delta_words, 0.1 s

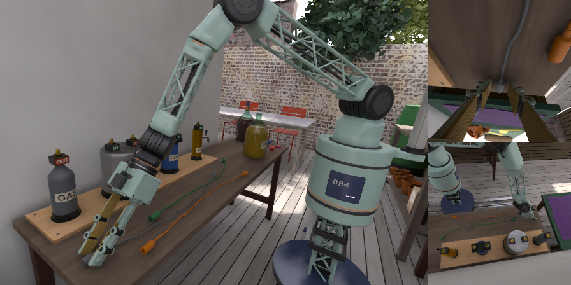R -290 459 472, -38 77 -51, 80 0 -60, 45. Base. Camera 1208, 2 27 96, 100 -7 0

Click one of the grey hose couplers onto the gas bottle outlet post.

R right 0 close 10 B500500500
